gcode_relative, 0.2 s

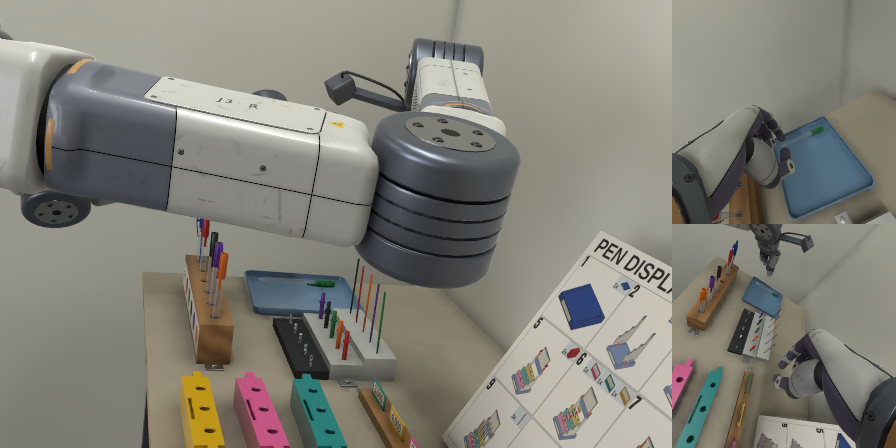R 577 -55 1003, 0 0 -100, 52 85 0, 3, tips 15 34 124, 16 60 125, 6 44 74, -10 40 66, -21 39 60. L 647 338 912, 31 -2 -95, -32 -94 -9, 3, tips 18 -34 106, 18 -61 108, 6 -44 74, -10 -40 66, -22 -39 59. Camera 12 -866 1245, 50 84 -23, 87 -48 13

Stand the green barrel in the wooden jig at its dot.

T1 G91 G1 X0.0 Y0.0 Z0.0 A0.0 B0.0 C0.0 S3.3
T2 G91 G1 X27.5 Y27.3 Z-16.4 A4.2 B7.2 C0.9 S3.1
